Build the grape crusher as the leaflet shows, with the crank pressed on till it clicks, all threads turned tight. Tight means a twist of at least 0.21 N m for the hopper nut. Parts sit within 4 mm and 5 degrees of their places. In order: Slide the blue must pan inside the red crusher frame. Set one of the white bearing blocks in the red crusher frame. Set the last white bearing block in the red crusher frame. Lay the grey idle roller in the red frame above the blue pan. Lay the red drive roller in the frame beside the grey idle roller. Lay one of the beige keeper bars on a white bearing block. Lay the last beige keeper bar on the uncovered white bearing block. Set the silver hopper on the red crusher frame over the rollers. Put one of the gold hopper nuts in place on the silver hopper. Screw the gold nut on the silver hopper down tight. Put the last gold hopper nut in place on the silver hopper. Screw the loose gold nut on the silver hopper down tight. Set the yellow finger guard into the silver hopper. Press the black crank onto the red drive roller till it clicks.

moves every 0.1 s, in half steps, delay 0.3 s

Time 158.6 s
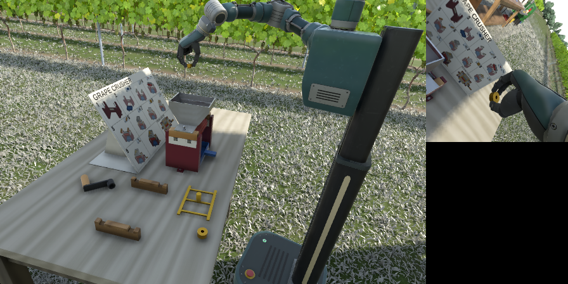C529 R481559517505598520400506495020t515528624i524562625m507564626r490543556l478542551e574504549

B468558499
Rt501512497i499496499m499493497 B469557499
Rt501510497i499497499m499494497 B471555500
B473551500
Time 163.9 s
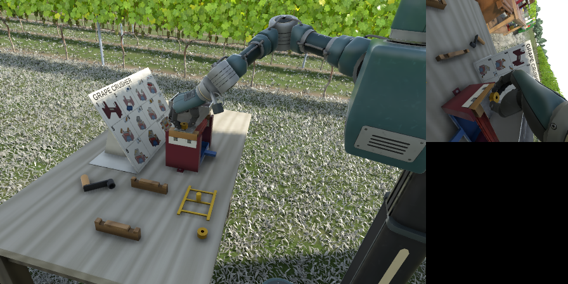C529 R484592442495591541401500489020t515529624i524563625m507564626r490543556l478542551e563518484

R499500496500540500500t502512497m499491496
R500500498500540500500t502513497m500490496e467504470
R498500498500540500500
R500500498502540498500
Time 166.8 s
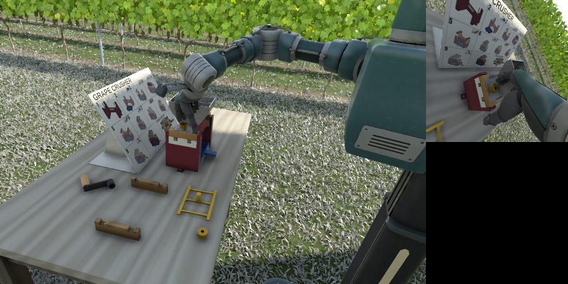C529 R487588437517598511450499587091t515494624i524599625m506599625r490541565l478539559e548526470

Ri499501500m500494499
Rt500498500i496503500m499472493
Rt500495499i493505499m499451472
Rt500494499i493504499m500456458
Rm501476460
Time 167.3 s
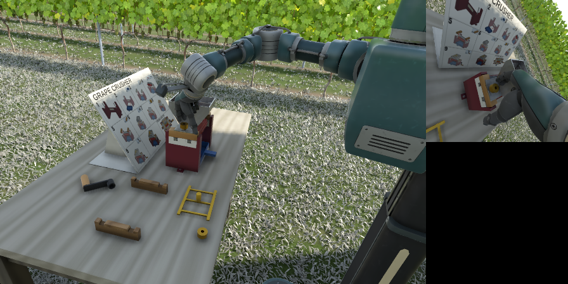C529 R488588437517598511450499587086t515493624i522601625m506588624r490540566l478539559e548526470

Rm501493481
Rm501498493
Rm500500496
Rt500503501i499497501
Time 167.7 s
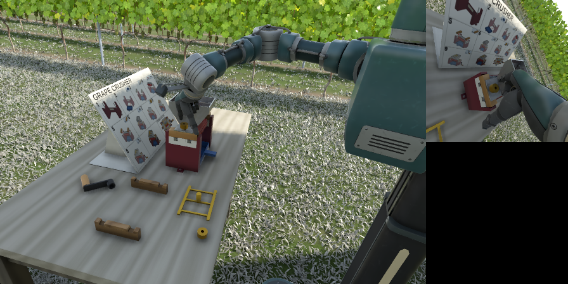C529 R488588437517598511450499587072t515488623i516604624m506544578r490540566l478539559e548526470

R502504498t500505501i499495501m500500498
R502510498t500504501i500496501
R502512498t500504500
R501510496t500502500e497502496
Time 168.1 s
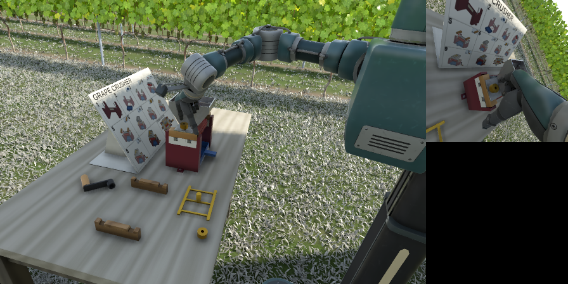C529 R488588437517598511450499587067t515490624i515601625m506544574r490540566l478539559e548526470

R501510496e497502496
R501510496e497502496
R504510497
R507504496
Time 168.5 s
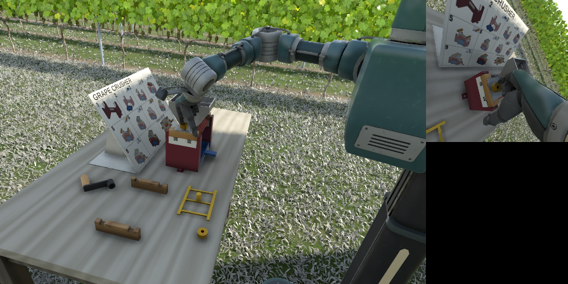C529 R488591437517598511450499587063t515494624i515599626m506543574r490540566l478539559e548527470

R511502496
R513502493
R513502493
R515502493i499496501
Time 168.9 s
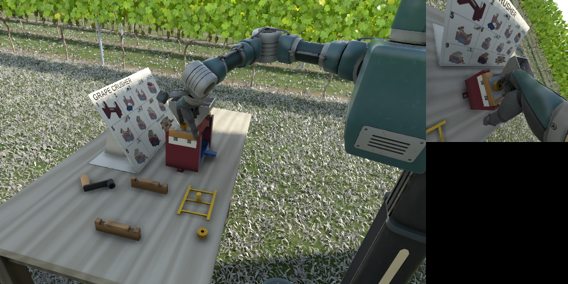C529 R489592436517598511450499587064t515494624i516601625m506543574r490540566l478539559e548527470

R514502491i499495501
R512502487i500494501
R509502486i501493502e495496497
R509500484i501492502e493492497
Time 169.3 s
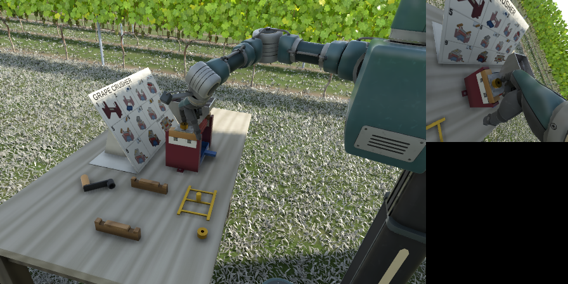C529 R491593436517598511450499587065t515494624i514603624m506543574r490540566l478539559e549527471

R508500482i501490503e494492493
R508500480i502488503e494496493
R506500478e494496493
R504502479i504489503e494494493
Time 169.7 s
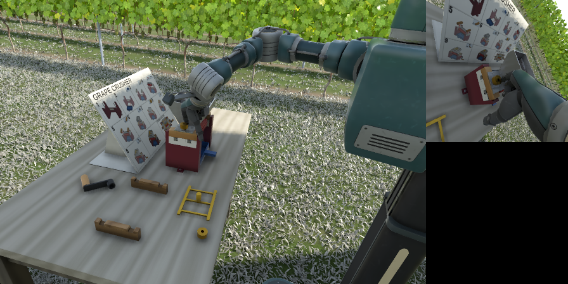C529 R493593435517598511451499587065t515494624i512604624m506543574r490540566l478539559e548526470

R500502480e494494493
R496500482i505497502e494496493
R495500487i504501501e494498493
R496500489i502504500e494500493
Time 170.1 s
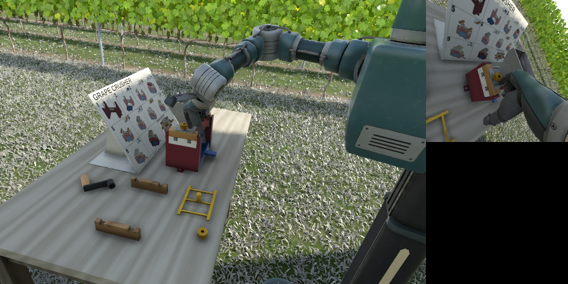C529 R494593432517598511451499587059t515494624i513591627m506543574r490540566l478539559e547525469

R496500489i500505499e494500491
R494500489i499506498
R492498491i499506498
R489496494i498507498
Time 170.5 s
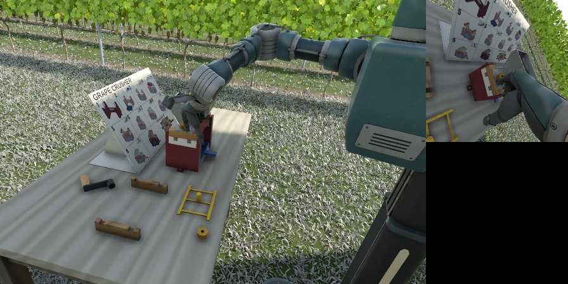C529 R493593429517598511450499587060t515494624i517594627m506543574r490540566l478539559e545524467

R489500494i499509497
R489500498
R488500502i500510496
R489498506i500510496
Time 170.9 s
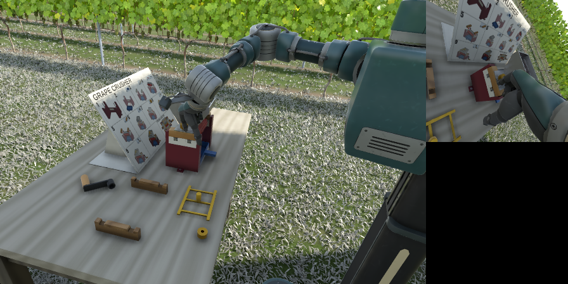C529 R491593428517598511450499587060t515494624i515595627m506543574r490540566l478539559e544525465

R489498508i501512495
R490498512i501514494
R493500514i501516493
R497500517i499516494
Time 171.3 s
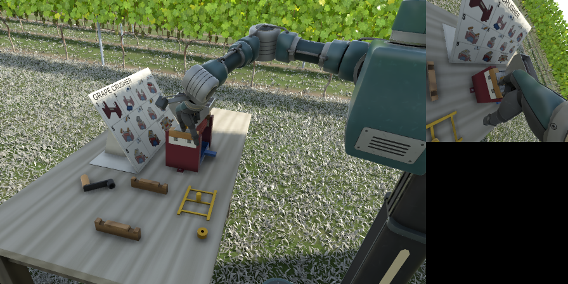C529 R489593428517598510450500586059t515494624i515592627m506543574r490540566l478539559e544525465

R501500516i497512497
R505498513i497505499
R506498509i498496502
R506498507i499494503
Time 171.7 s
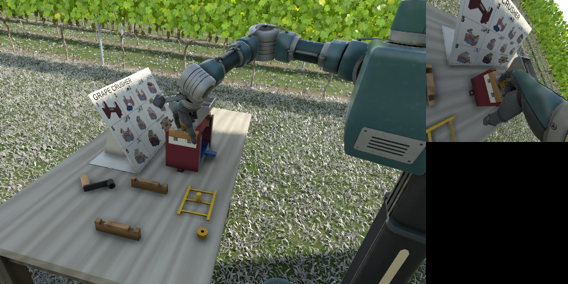C529 R487593431517598511450499586068t515494624i516609620m506543574r490540566l478539559e545525466

R508500507i499492503
R511500506i499489504
R513500503i499488504
R515502501i499487504
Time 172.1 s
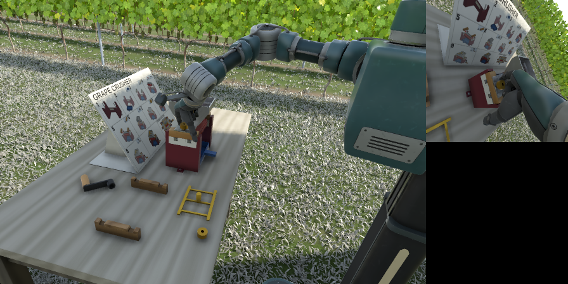C529 R488593433517598511450499586067t515494624i516608622m506543574r490540566l478539559e546524467

R516502497i499486504
R517502492i499485504
R518502490i499483504
R516504487i500482504
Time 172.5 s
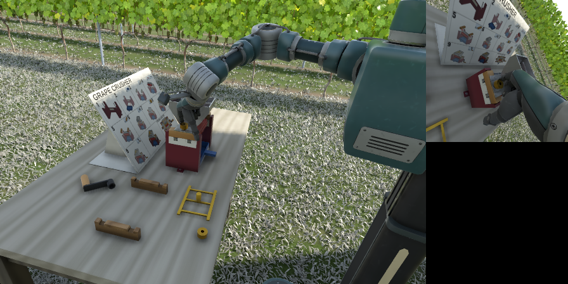C529 R490593435517598511450499587066t515494624i515606623m506543574r490540566l478539559e547524469

R513504483i502482504
R508504480
R506502480
R503502483
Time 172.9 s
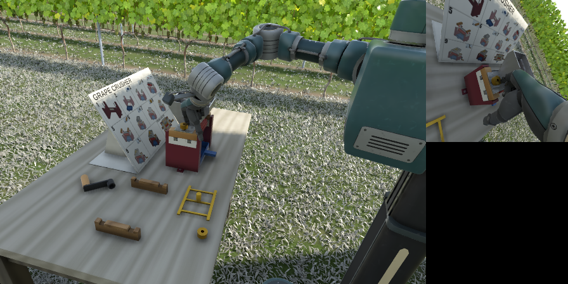C529 R493593435517598511451498587062t515494624i511597625m506543574r490540566l478539559e548524470

R499502486i503501500
R499500486i502506499
R501498485i501510498e494496493
R499498486i500511498e492496489
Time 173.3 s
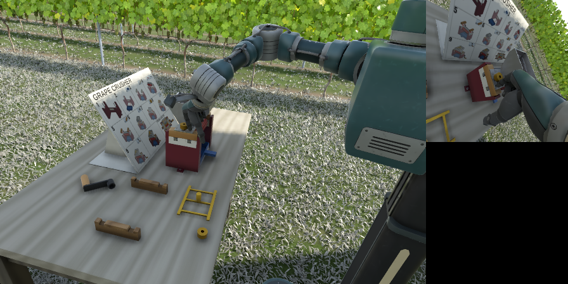C529 R493593431517598511450499587057t515494624i515587628m506543574r490540566l478539559e547525469

R494500489i500510498e491496488
R490502490i500509498e494504493
R488500492i500509498e494506493
R487496495e494496491
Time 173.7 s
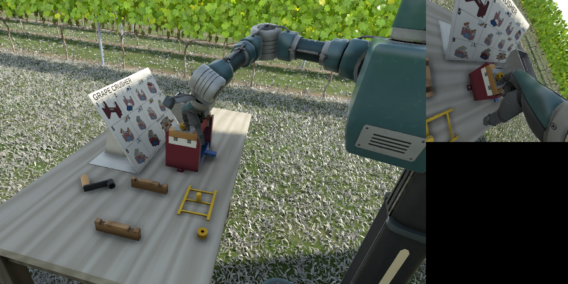C529 R493593429517598511450499587060t515494624i515595626m506543574r490540566l478539559e545524467

R489500498i500509498e494500491
R488498502i501509497
R487496505
R487498507i501511497
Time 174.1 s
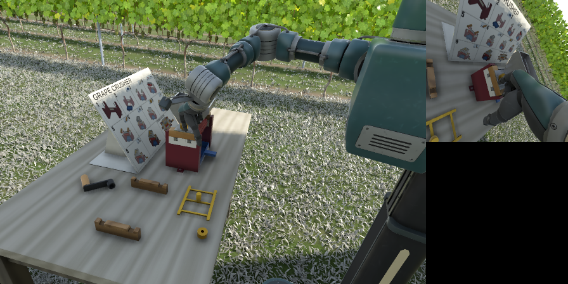C529 R491593428517598511450500587061t515494624i514597626m506543574r490540566l478539559e544525465

R489498508i501515495
R490498512i501516495
R493498516
R497498517i498514494
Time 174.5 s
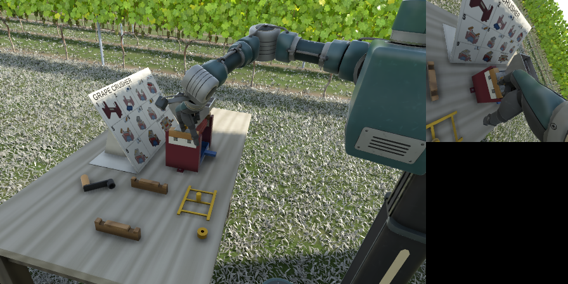C529 R489593428517598510450500586060t515494624i516595627m506543574r490540566l478539559e544525464

R503498514
R505498513
R505498513i497504497
R508498511i496502498
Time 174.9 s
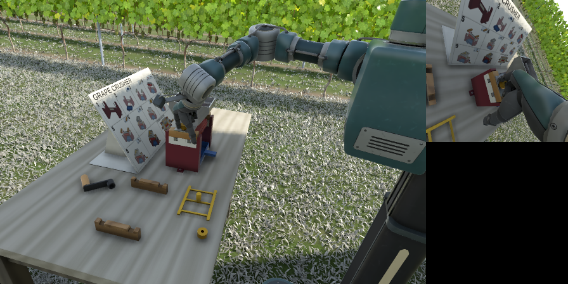C529 R487593431517598511450500586066t515494624i518607624m506543574r490540566l478539559e545525466

R510500508i496500498
R512500508i495498499
R514500507i495498499
R517500503i495498499
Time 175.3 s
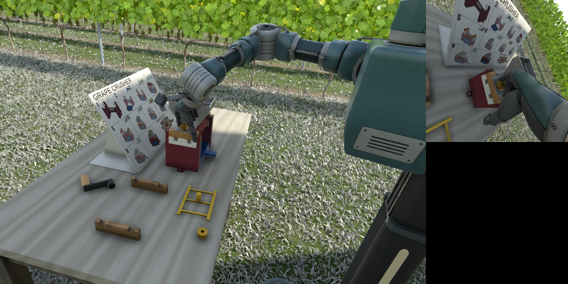C529 R488593433517598511449499586067t515494624i517608623m506543574r490540566l478539559e546524467

R518500498i496497499
R517500494
R515500493i499493500
R512500491i501493502
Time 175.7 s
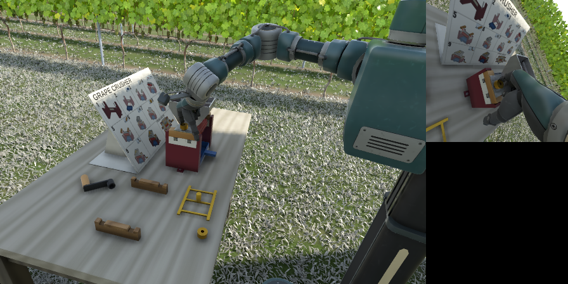C529 R490593435517598511450499586067t515494624i513609622m506543574r490540566l478539559e547524469

R510502490i501492502
R510502488i502489503
R509500484i502490504
R505500483i503489504
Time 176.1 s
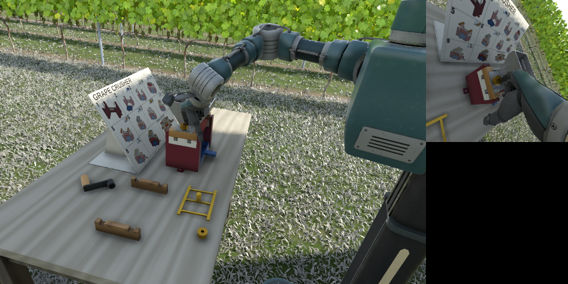C529 R493593434517598511450499587066t515494624i511606621m506543574r490540566l478539559e548525470

R502500481i504489504
R500502480i504492503
R496502482i504495502
R493500487i504501501
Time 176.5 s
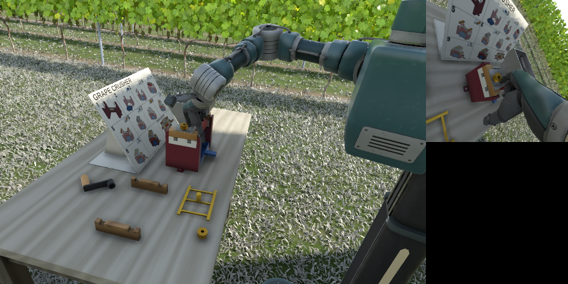C529 R494593432517598511451499587061t515494624i511597625m506543574r490540566l478539559e547525469

R494498489i501505500e494496493
R496498489i500506499e494496493
R492500491i500507498e494496491
R489502496i500506498
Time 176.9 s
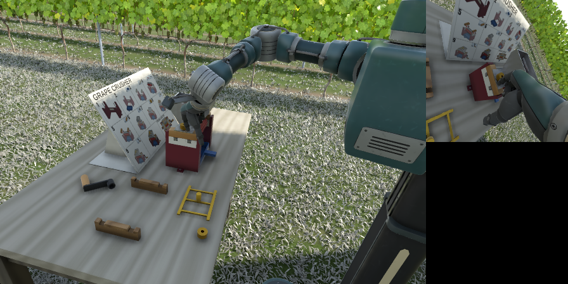C529 R493593429517598511450499587060t515494624i516594627m506543574r490540566l478539559e546525467

R489498496i500510497
R489496498i500512496
R490498502i500513496
R487498507i500514495
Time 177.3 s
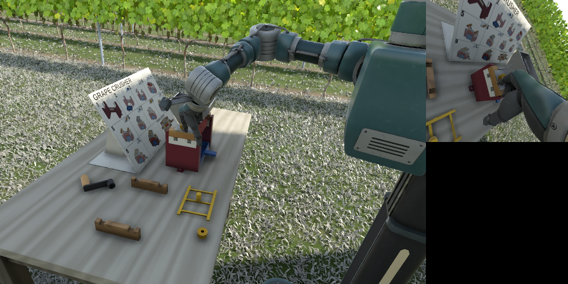C529 R491593428517598511450499587060t515494624i515594627m506543574r490540566l478539559e544525465

R488500509i501515494
R490500512i500516494
R495500515i500517493
R498498519i498517492
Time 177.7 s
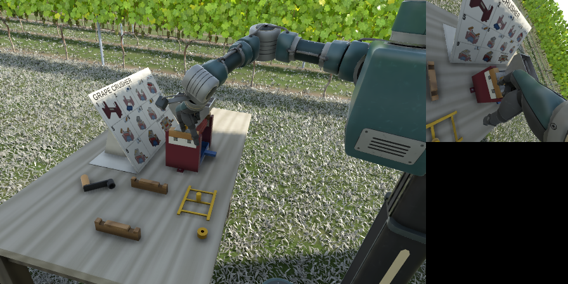C529 R489593428517598510450500586060t515494624i516594627m506543574r490540566l478539559e544525464

R501498516i498515492
R505498513i497507495
R506498509i498495502
R506498507i499492504
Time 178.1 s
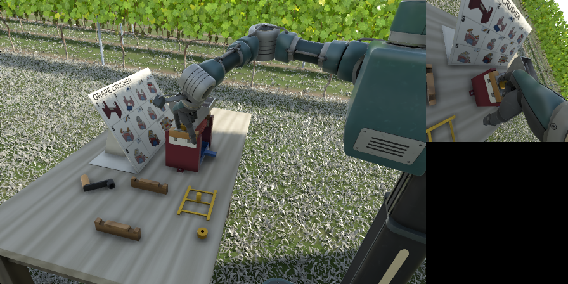C529 R487593431517598511450499586068t515494624i516611621m506543574r490540566l478539559e545525466

R506500507i500489505
R509502504i500490504
R513500503i499488504
R516500501i499488504
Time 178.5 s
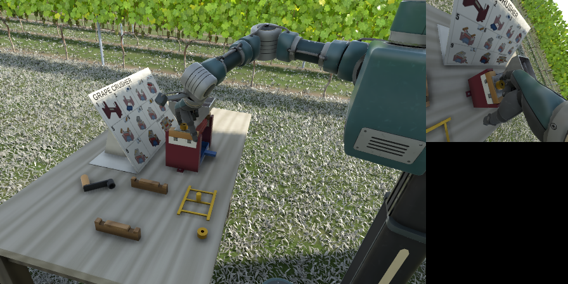C529 R488593434517598511450499587067t515494624i515608622m506543574r490540566l478539559e546524467

R516502499i498487504
R517502492i499485504
R516504489i499484504
R516504487
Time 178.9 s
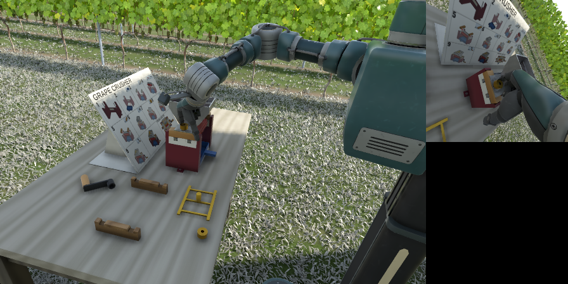C529 R490593435517598511450499587066t515494624i515606623m506543574r490540566l478539559e547524469

R513502483i502484504
R508502482i503485503
R504504481i504488502
R502504481i504494501
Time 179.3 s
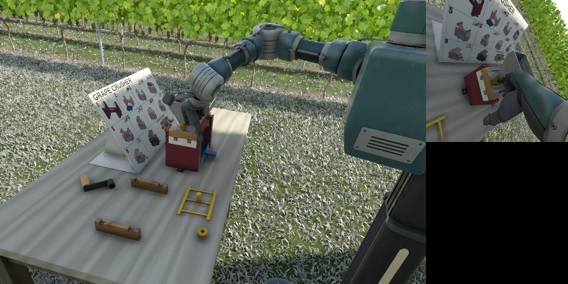C529 R493593435517598511451498587062t515494624i511599625m506543574r490540566l478539559e548524470

R503502483i504501500
R499500486i503505500
R499498486i500509499
R499498486i499510498
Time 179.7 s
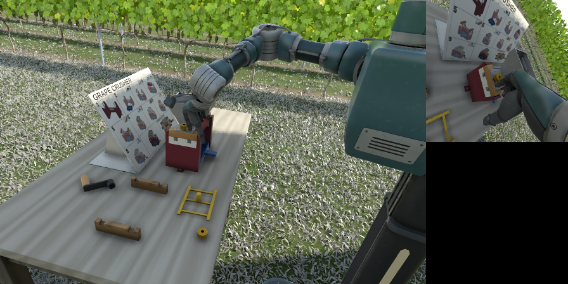C529 R494593431517598511450499587057t515494624i516588627m506543574r490540566l478539559e547525469

Ri499509498
R499500494i499508498
Ri499508498
hold
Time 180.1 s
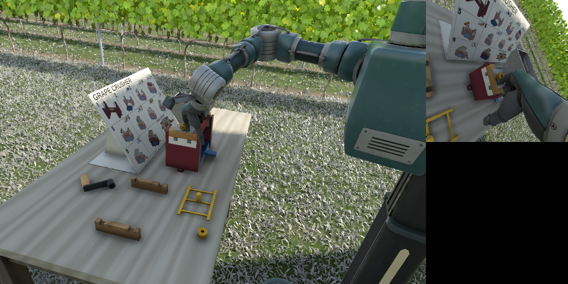C529 R493593429517598511450499587061t515494624i515595626m506543574r490540566l478539559e546525467

Ri500508498
R496498501
R490496500i500508497
R487496499i501509497
R485496499
R486496501i502514495
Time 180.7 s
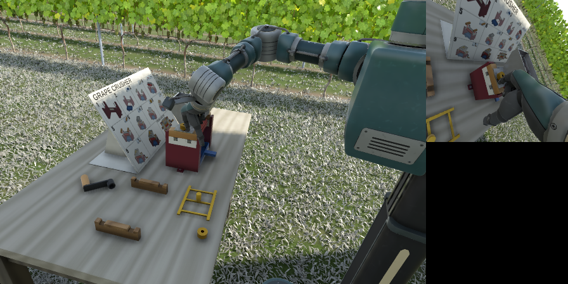C529 R493593429518598510450500587061t515494624i514596626m506543574r490540566l478539559e545526467

R484496503
R485498505i502517494
R485498507i502518493
R486498511i503520492
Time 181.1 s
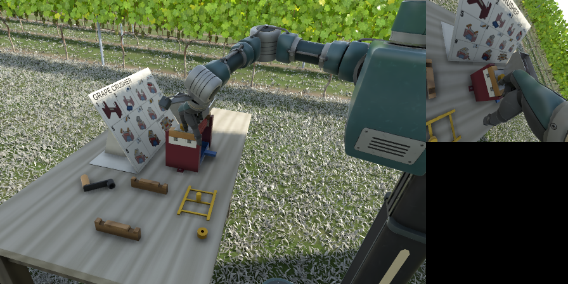C529 R491593428518598510450500587060t515494624i514594627m506543574r490540566l478539559e545526466

R487498515i503521491
R491500518i500519492
R499498516i499509496
R502498510i498495503
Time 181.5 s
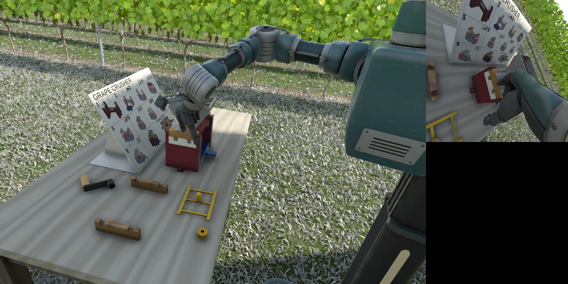C529 R488593428517598510450500586061t515494624i518596626m506543574r490540566l478539559e544526465

R503498505i498491504
R501498506i498490505
R504498507i499491503
R508500507i499491503
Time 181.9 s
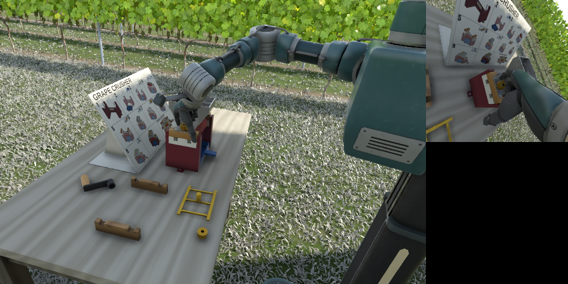C529 R487593433517598511450499587067t515494624i517608621m506543574r490540566l478539559e545525467

R511500506i498492502
R513500503i498492502
R515500501i498491502
R516500497i498491502
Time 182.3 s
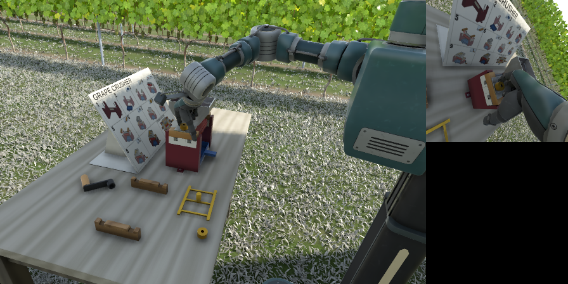C529 R488593434517598511450499587064t515494624i516603624m506543574r490540566l478539559e547525468

R517500494i498490502
R517502492i499489503
R514502489i500489503
R511502485i501489503
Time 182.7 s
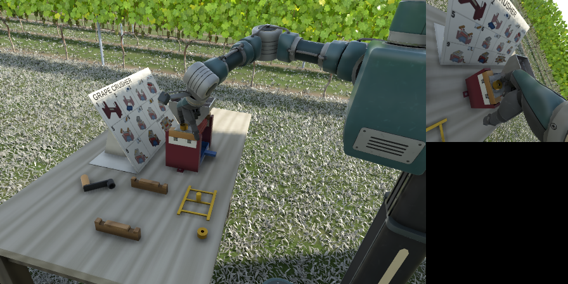C529 R490593436517598511450499587064t515494624i514603624m506543574r490540566l478539559e548525470

R509502484i502489503
R507502482i503490502
R504502481
R502502479i504495501e494496493
